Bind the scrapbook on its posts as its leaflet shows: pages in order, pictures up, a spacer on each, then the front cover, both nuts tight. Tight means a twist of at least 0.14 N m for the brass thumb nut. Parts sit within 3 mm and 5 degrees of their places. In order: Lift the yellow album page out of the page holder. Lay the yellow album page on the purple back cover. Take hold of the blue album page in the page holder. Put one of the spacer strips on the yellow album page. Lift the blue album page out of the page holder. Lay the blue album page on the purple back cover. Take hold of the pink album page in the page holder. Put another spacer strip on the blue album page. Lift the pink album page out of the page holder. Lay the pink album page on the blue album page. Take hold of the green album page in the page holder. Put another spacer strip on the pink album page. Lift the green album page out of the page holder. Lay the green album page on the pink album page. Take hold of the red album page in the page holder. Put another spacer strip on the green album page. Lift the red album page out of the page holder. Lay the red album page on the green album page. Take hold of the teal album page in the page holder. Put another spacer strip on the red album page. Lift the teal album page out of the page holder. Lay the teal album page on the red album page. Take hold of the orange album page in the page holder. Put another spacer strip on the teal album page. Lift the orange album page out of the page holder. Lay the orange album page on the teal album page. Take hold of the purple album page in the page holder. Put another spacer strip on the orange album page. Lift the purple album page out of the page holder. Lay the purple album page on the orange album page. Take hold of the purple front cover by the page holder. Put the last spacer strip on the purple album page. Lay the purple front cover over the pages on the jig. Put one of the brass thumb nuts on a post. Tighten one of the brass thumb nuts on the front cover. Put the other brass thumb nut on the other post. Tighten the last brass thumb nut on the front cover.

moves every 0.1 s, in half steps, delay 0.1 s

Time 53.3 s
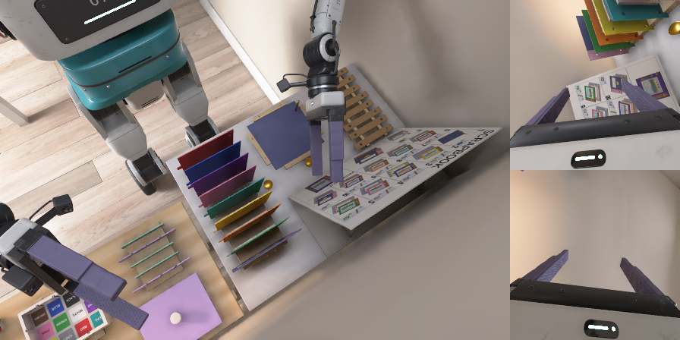C571 R468615240590492458504404528128e336635288 L547664303510543410488590542128e551614435

R606590566558486533500 L496546545530440566500
R602590584558480539500 L490542556534436564500
R589584600559480546500 L482534569537432561500
R572578611559482552500 L475524579538430558500
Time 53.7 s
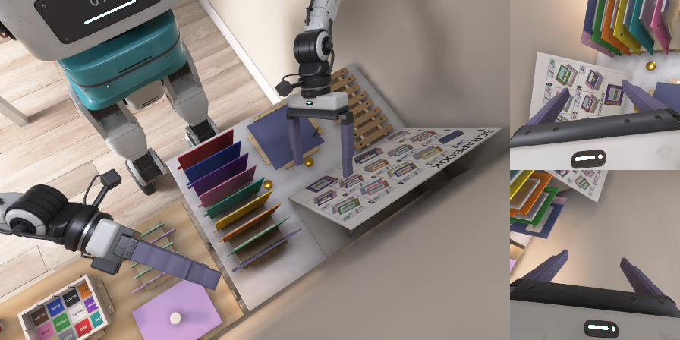C571 R492634253591530471526405485128e357629277 L546674313519569430430559539128e551613431

R548562612561490558500 L475506589540426553500
R528546603565498560500e571476494 L474490596542426548500e503472481
R506522581565512562500e616452506 L475470600540426542500
R490500558562526564500e613444514 L479454599539428534500
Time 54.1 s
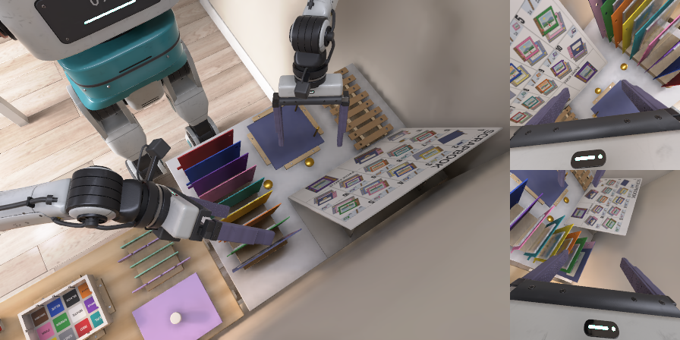C571 R503648277571570502561439450128e382620273 L541676332515592464401517502128e552609428

R483480539552534557500e586446518 L484448590534436527500
R478474520542538548500e565454517 L489448575530448522500
R481476507530530533500e543466515 L493458552521462515500e499486496
R488484503519520521500 L497472531514476509500e499492498
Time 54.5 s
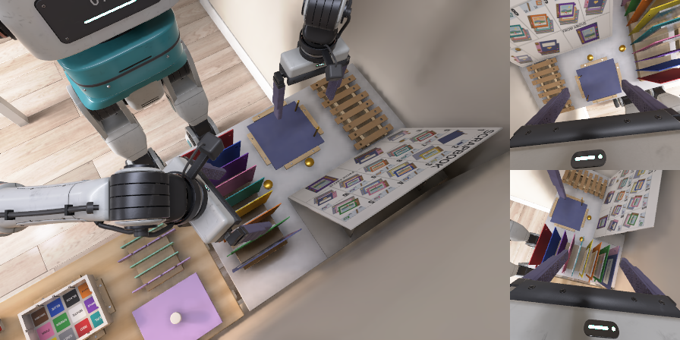C571 R500646286540589523560493420128e402609276 L537665351504600493410501457128e552603429

R494496500509510512500 L500488517508488503500
L502494506503496501500
L500498500
R500500500
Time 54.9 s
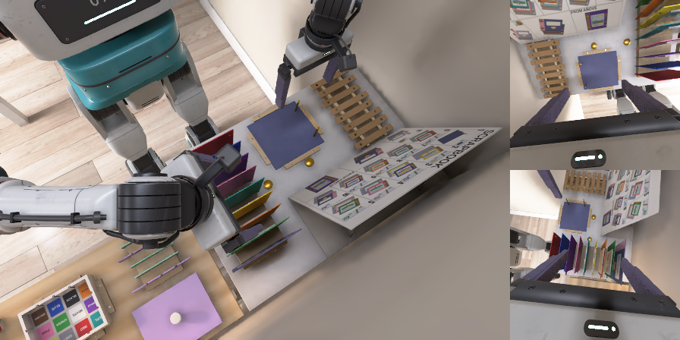C571 R499643286533590528552507415128e406607278 L536661356500600500415500447128e552602429

hold
Re493488498
hold
hold
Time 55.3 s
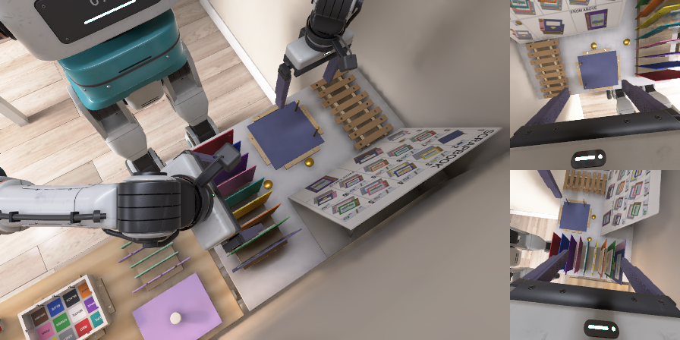C571 R499644286533590527553506415128e405606278 L536661356500600500415500447128e552602429

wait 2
R499502498 L500502500
R499512498e497504499 L500512500e500512500
R500530500e497520499 L500528500e500526500
R500544500e497538499 L500544500e500538500
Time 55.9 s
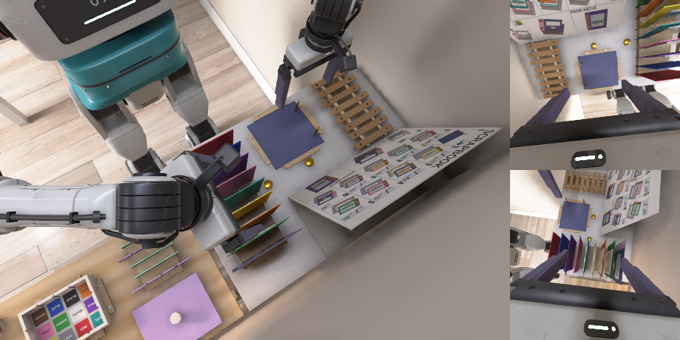C571 R498645286533590527553506415128e405605278 L536662356500600500415500447128e552603429

R500546500e500544500 L502546499e501540502
R500540500e500538500 L500540500e500536500
R501536502e500536500 L500536500e500536500
R500532500e500534500 L500534500e500534500
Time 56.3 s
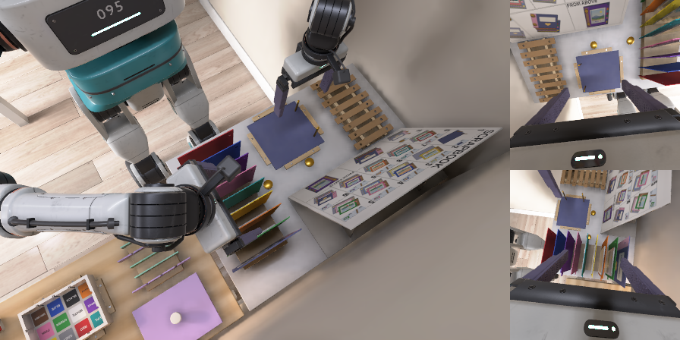C571 R499654286533590527553506415128e405614277 L536672356500600500415500447128e552611429

R500530500e500530500 L500530500e500532500
R500528500e500530500 L500528500e499530503
R500520500e503528501 L500522500e499532498
Le500518500
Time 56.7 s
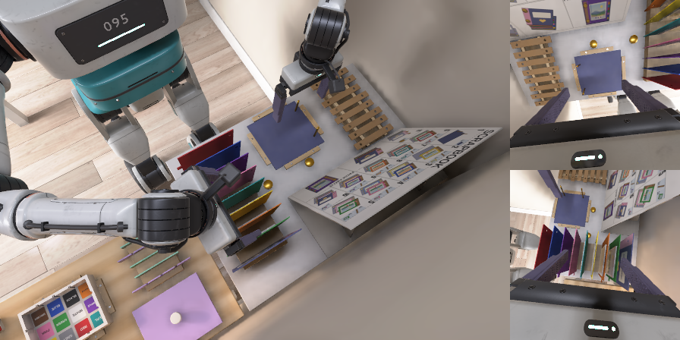C571 R499661286533590527553506415128e405621277 L536679356500600500415500447128e552619429

R500500500
hold
hold
hold
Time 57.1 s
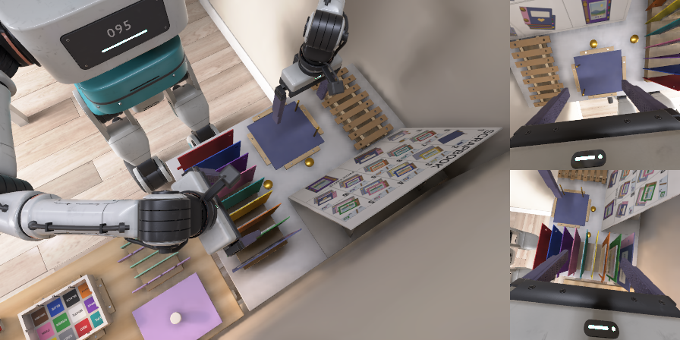C571 R499662286533590527553506415128e405623278 L536680356500600500415500447128e552621429

R500504500500500500491
R500508500500500500472
R500512500
R500514500500500500460
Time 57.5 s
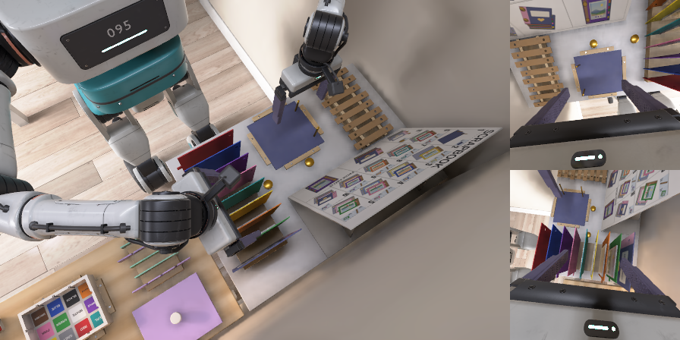C571 R499663286533590527553506415127e405623278 L536680356500600500415500447128e552621429

R498516501500500500476
R498516501500500500476
R500516500
R500516500500500500481
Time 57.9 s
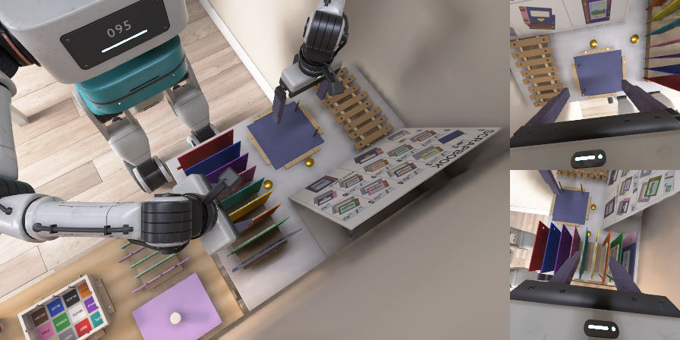C571 R498666286533590527553506415062e404625277 L536680356500600500415500447128e552621429

R500516500
R500516500500500500482
R501516502
R499520503500500500493
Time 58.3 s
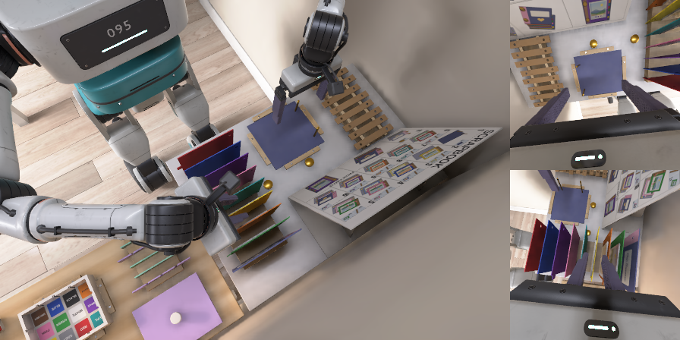C571 R498670286533590527553506415025e404627277 L536680356500600500415500447128e552621429

R499530503
R498542501
R498552501e495520498
R499554503
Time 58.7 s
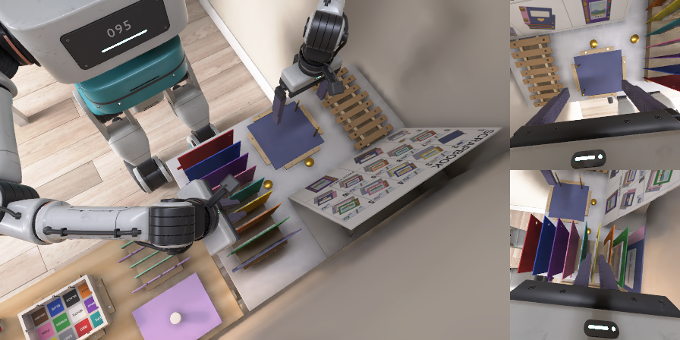C571 R498676287533590527553506415018e403631277 L536680356500600500415500447128e552621429

R499540503
R498524501
hold
R500502500
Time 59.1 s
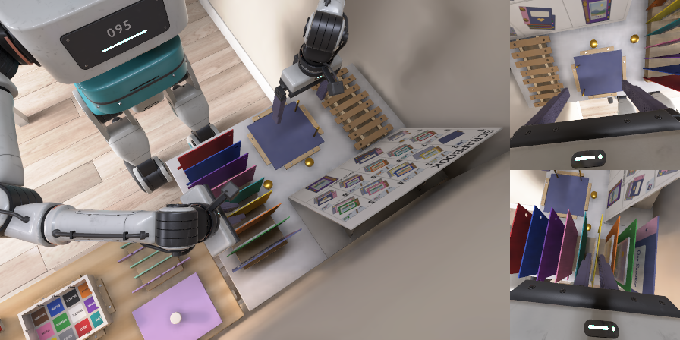C571 R498685287533590527553506415018e402635277 L536680356500600500415500447128e552621429

R500500500500500500482
hold
hold
hold
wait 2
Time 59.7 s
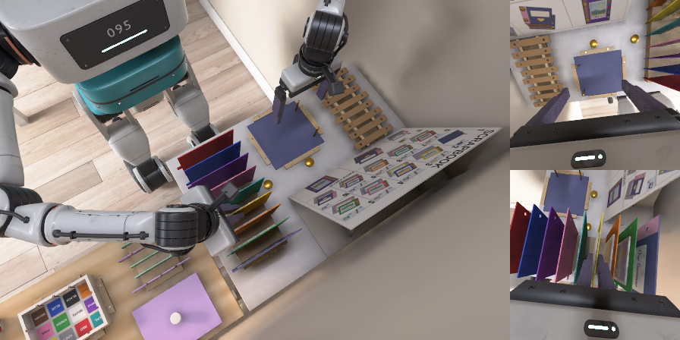C571 R498685287533590527553506415006e401635276 L536680356500600500415500447128e552621429

R502500499
hold
hold
R501500502495500498500
R498500505491500495500
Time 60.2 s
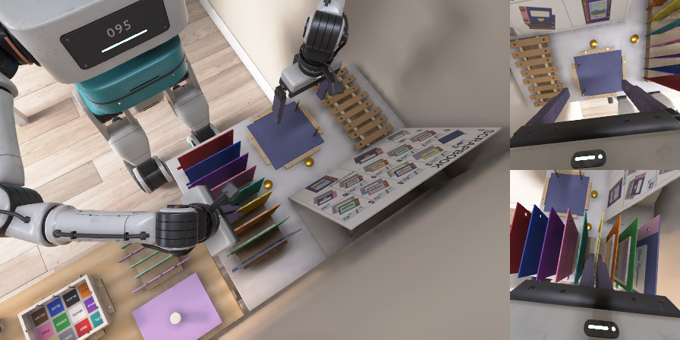C571 R498685287533590527553507415005e402635277 L536680356500600500415500447128e552621429

R498500505491500495500
R497498503494500496500
R498488501497500497500
R500470500
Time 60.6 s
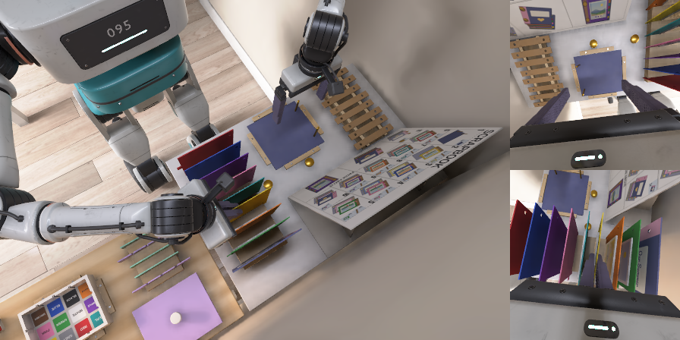C571 R497685289536591523553501415005e399635276 L536680356500600500415500447128e552621429

R502444499
R502422499
R498404501e510446503
R499390503e513436506
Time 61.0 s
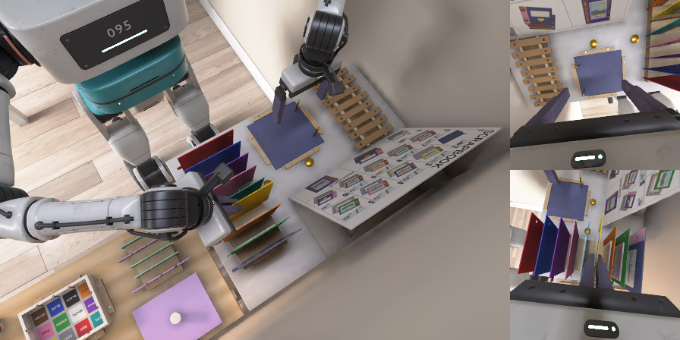C571 R497671288536591522553500415005e400630276 L536680356500600500415500447128e552621429

R501386502503502501500
R500394504507504502500
R498414512519512503500
R498434522530524505500 L499498498500502500500
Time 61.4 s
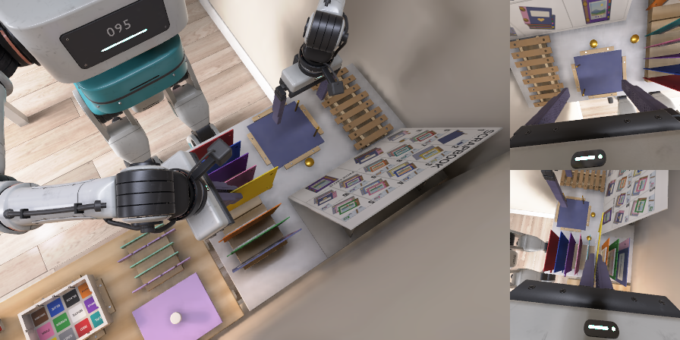C571 R497647289536590525551504414005e403617278 L536680356500600500415500447128e552621429

R497460531546536508500 L498490494496508501500
R498480537562544510500e483526490 L496478484493518503500
R497500542571550511500e460548481 L493460471489532504500
R499514541572554513500 L490444459483546507500
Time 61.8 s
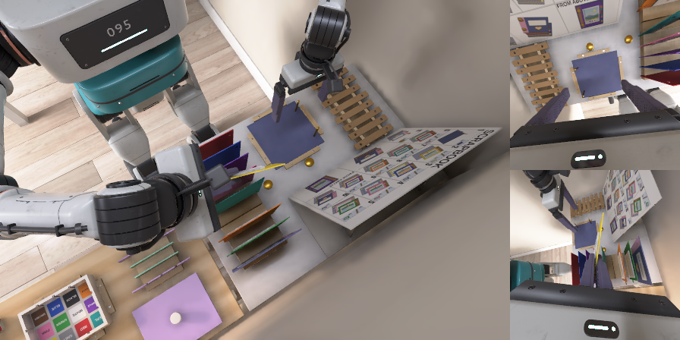C571 R497640297541578547523541412005e403617277 L536677353498600496410497456128e551620429

R499528541573554512500 L485432450478556509500
R501540540573552512500 L476432445476564510500
R507548540568548510500 L462446442477564507500
R514552542559544509500 L448462443477560507500e501488470
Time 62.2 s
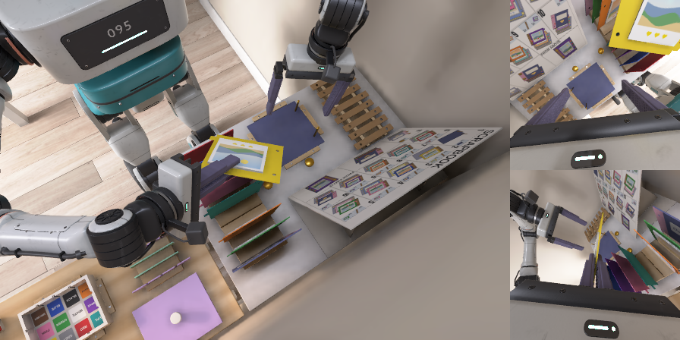C571 R497647305558552563487582444005e390634273 L531663342487598483401487499128e552618426

R527550547544532508500 L440480453480552508500
R541546550530520505500 L443494460483540507500
R550538551516510502500 L457502472489528504500
R550530545504504500500e537508507 L472502483493518503500
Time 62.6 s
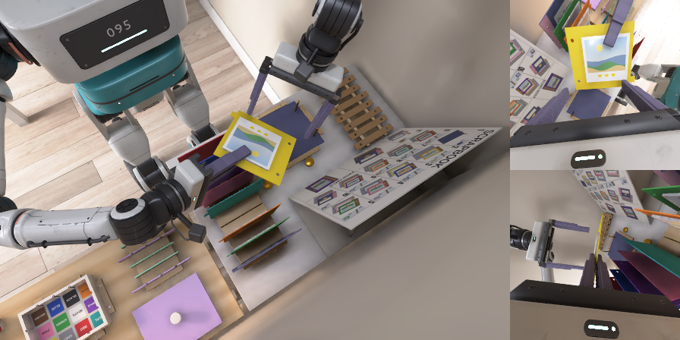C571 R504657316569536563473593475005e383648275 L519659332475594477408485536128e552617419

R537520535e532500505 L484500493
R523512521
R510506509
hold
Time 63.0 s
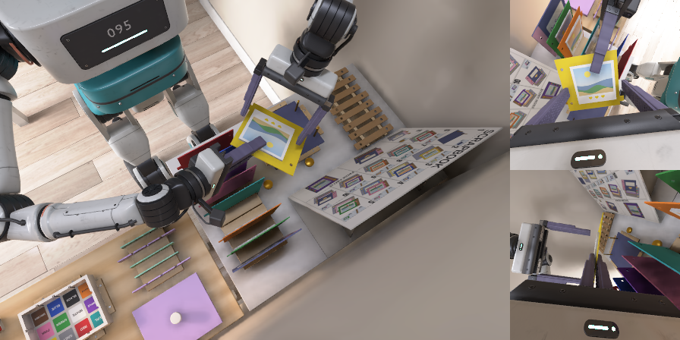C571 R511661322569536562473593476005e390650276 L516659331473593476410485542128e552618417

hold
L499508498
L498514494
L494520491499500503500
L494524491499500503494
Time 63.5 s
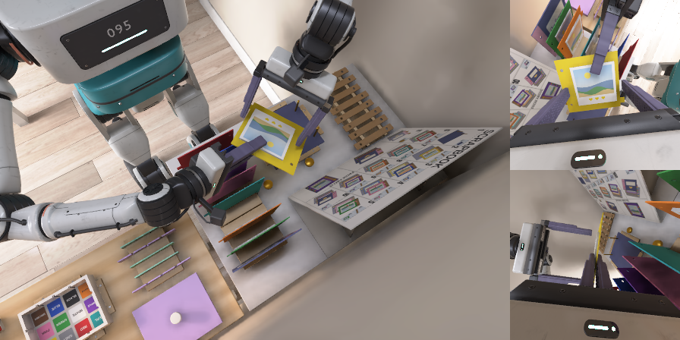C571 R511661323569536562473593476005e390650276 L516661330473593476410485541128e552619416

L496520495
L497512497
hold
hold
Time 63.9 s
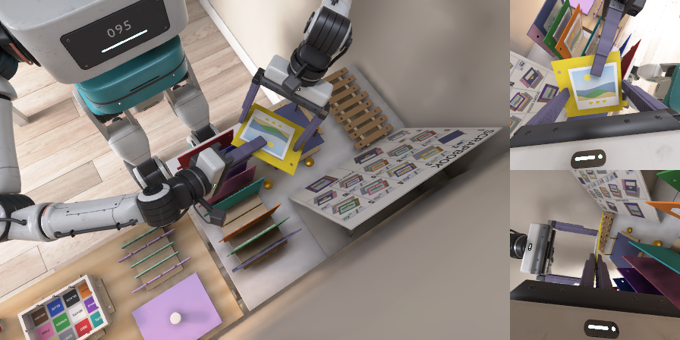C571 R511661322569536562473593476005e390650276 L515664329472593476410484541128e552620416

hold
L500500500500500500472
hold
L500502500
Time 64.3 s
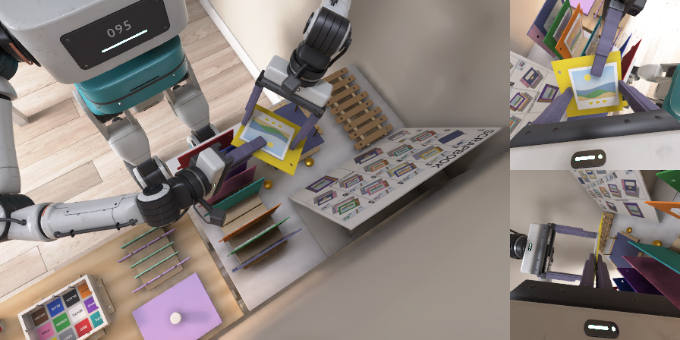C571 R511661322569537562473593476005e390649276 L515664329472593475410484541107e552620416

hold
hold
hold
R500498500502500499515
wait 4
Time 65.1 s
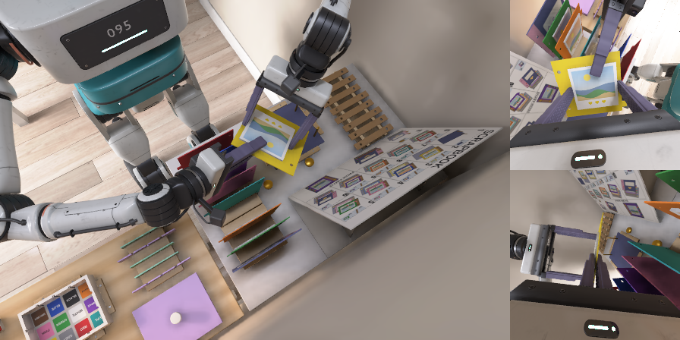C571 R511661322570536562473593476006e390649276 L515665329472593476410484541107e552620416

R500502500500500500500
R494500496
R487494488
R473488476497498499500 L503500503
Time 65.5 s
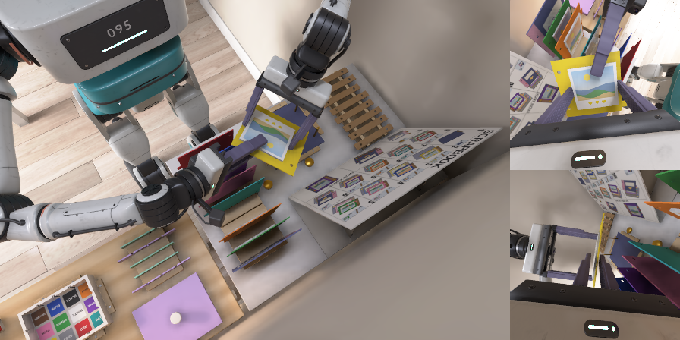C571 R510661322570536562473593476020e390650276 L515665329472593476410484541107e552620416

R457482467496496500500 L509504507
R447480465487490499497 L517512515502494499500
R443484471474478495497 L525522526506486498500
R447492485458466493500 L532534537511470496500
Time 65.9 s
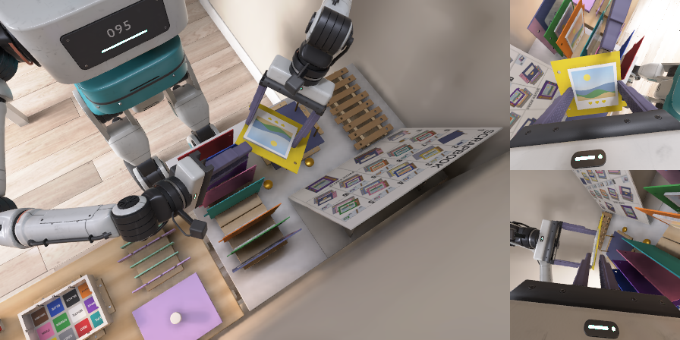C571 R501657315567540563476591467020e383648275 L517667331473593476409484538107e552621418

R452504499444456490500e510456492 L535548546519452493500
R457512511435450489500e519448493 L536558553526436490500
R458516512431446489500 L535564557530426488500
R459516512431446489500 L532566554530424488500
